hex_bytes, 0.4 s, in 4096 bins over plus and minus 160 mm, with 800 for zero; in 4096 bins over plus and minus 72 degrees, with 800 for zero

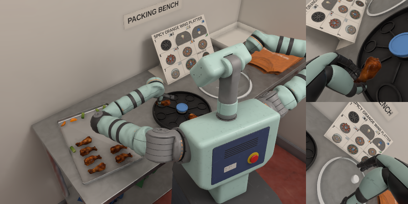R 388 783 1160, 0 100 0, -42 0 91, 81, tips 13 -10 103, 18 89 104, 3 90 105. L 23 955 1079, -1 100 1, -11 0 -99, 15, tips 13 -27 104, 18 -54 105, 3 -54 105. Base. Camera 1024, -1 66 75, 100 1 0

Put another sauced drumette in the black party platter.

800800800800800800000800800800800800800800800800861797836801801822FE1800800800800800800800800800800800800
